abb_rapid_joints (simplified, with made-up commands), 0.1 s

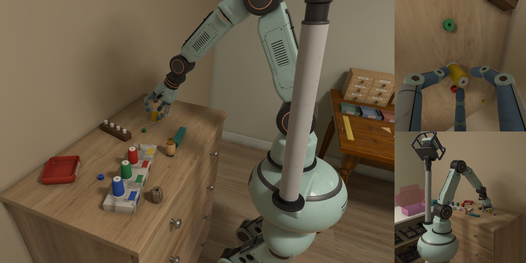R joints -8 15 119 0 12 29, 514 80 51, 46 8 -88, 84 -36 40, 45, tips 0 -30 147, 26 15 147, -26 15 147. Torso joints 287. Base. Camera -140 821 563, 44 -73 -52, -84 -55 6
MoveAbsJ [-8.3,14.9,118.5,-0.4,11.7,28.5], v10, fine, tool0;
g_MoveTo 44.7;
Set_thumb [0.0,-30.4,147.0];
Set_index [26.3,15.1,146.8];
Set_middle [-26.3,15.0,146.5];
Set_torso [286.9];
Set_base [0.0,0.0,0.0];

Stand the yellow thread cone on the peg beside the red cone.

MoveAbsJ [-8.3,15.8,118.8,-0.4,10.6,28.5], v60, fine, tool0;
g_MoveTo 21.0;
Set_thumb [0.0,-16.9,147.0];
Set_index [14.9,8.9,146.8];
Set_middle [-16.0,8.9,146.5];
Set_base [-0.2,-0.2,0.0];
